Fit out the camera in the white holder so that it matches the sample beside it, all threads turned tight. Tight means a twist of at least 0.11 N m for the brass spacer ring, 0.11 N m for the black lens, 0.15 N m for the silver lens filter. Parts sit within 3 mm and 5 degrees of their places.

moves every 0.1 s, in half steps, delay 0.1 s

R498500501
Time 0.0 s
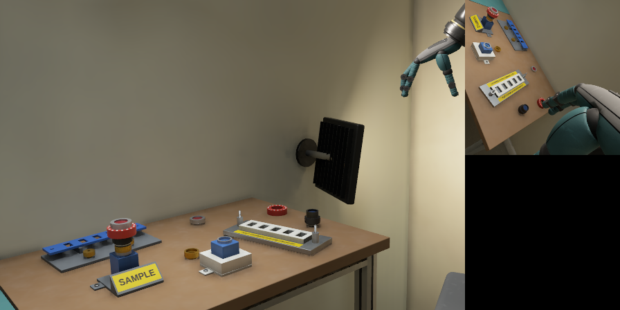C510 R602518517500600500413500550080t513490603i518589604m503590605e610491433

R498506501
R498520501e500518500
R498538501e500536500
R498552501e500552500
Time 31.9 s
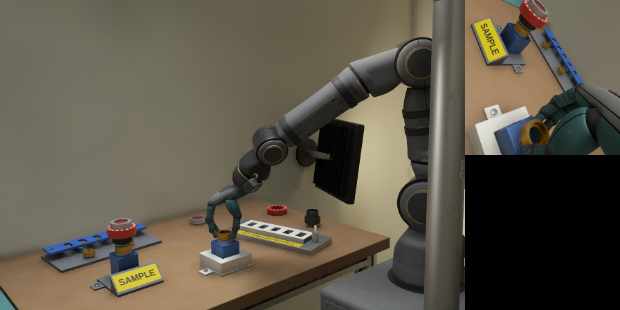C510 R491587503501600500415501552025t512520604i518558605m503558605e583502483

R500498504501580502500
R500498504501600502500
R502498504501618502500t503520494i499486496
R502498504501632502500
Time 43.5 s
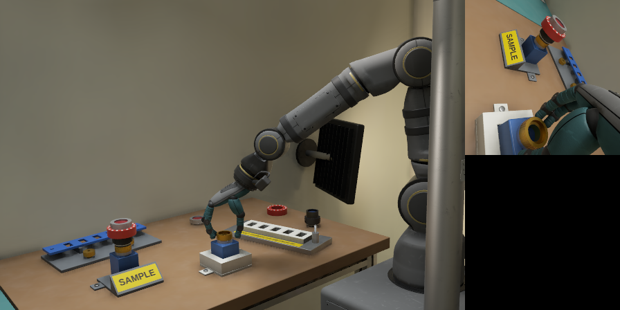C510 R492588503502600500401502512040t513513604i518565605m503565605e583502484

R496498502499404503500
R496496500499386503500
R497496499497370503500
R498496501497362503500
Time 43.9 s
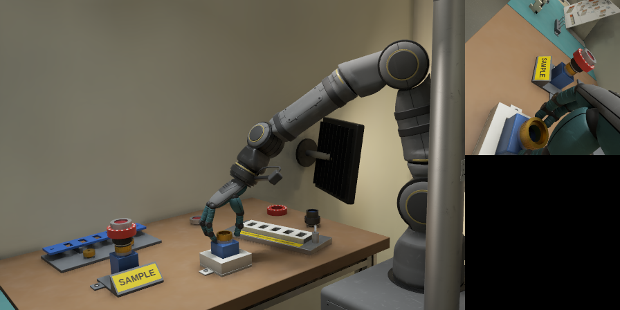C510 R491587503501600501410502457040t513513604i518565605m503565605e577504490

R501498502496360502500
R501500502498358501500
R503500501498358501500
R503500503500360500500
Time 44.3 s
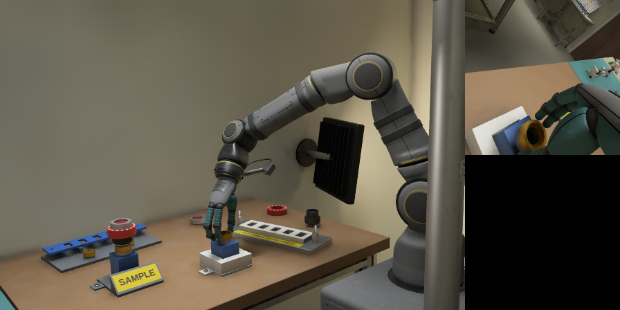C510 R491587503500600500466500406040t513513604i518565605m503565605e564511500

R503500503500360500500
R503500503499360498500
R502500504499360498500
R501500502499362498500t500503500i499497500m500497500
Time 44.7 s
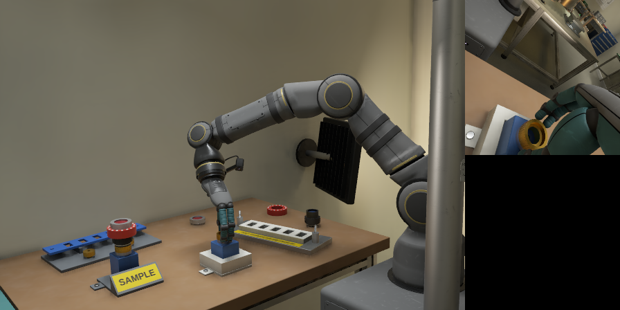C510 R491587503500600500542500409040t513513604i518565605m503565605e551521505

R501500502502368499500t500505500i499495500m500495500
R503500501502380499500t500505500i500495500m500495500
R503498501502414499500t500504500i500495500m500495500
Rt500504500i500495500m500495500
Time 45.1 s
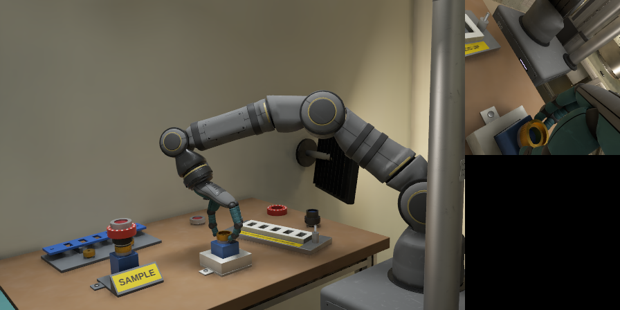C510 R491587503500600500589500455030t513518604i518560605m503560605e543527502

Rt500499500i500495500m500495500
R500498500500500500500t500504499i500497499m500499499
R500500500500532500500t501516496i500490497m500496498
R500500500500570500500t502527492i499484495m501493497
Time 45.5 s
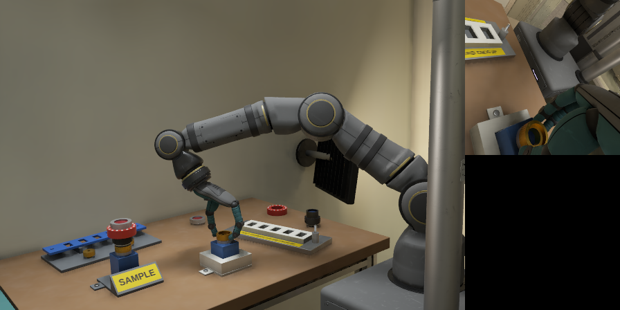C510 R491587503500600500591500459027t513518604i518558605m503558605e543528502

R501498502500606500500t502529490i499482494m501491497
R501498502500628500500i499481494m501490497
R501498502500640500500m500489497
R498498501500646500500i499481493
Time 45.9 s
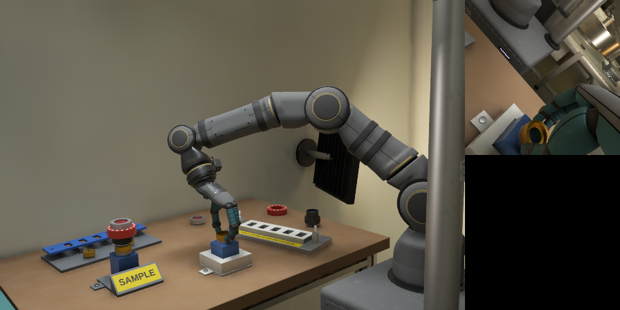C510 R491587503500600501550501413025t513520604i518557605m504558605e550522506

R499500503498648501500m500489496e583430479
R499500503498648501500
R500500504498648501500
R500500504498648501500
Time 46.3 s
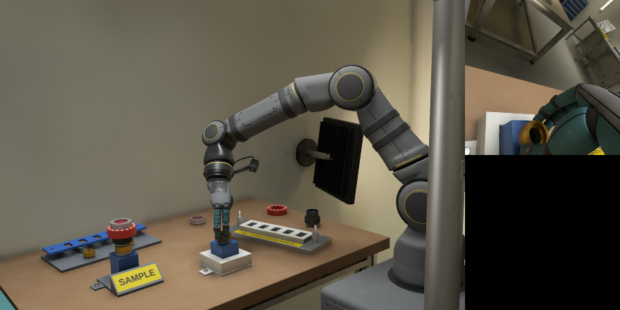C510 R491587503501600500471501404024t513520604i518557605m503557605e563511501

R500500504500646500500
R500500504501644502500
R501500506501634502500
R501500506501622502500
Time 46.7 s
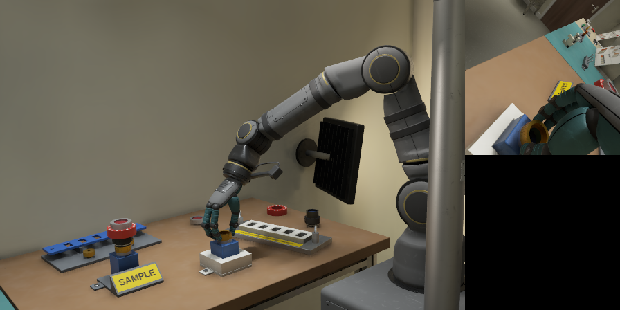C510 R491587503501600500412501453024t513520604i518557605m503557605e576504490

R501500506501602502500
R501500506501586502500
R500498504499572503500
R499498503499564503500
